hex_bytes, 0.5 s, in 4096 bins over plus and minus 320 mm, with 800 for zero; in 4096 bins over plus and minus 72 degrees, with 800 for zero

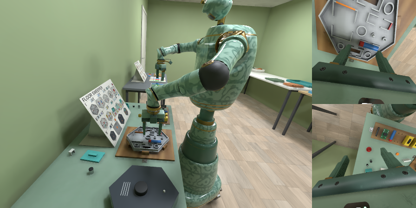R 49 259 1215, 0 100 1, 43 1 -90, 87. L 5 420 629, 0 100 0, 100 0 8, 69. Base. Camera 512, 2 38 92, 100 -6 0

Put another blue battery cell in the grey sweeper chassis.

782A23A8480B7FF48535881A77C74F804803727600800800800
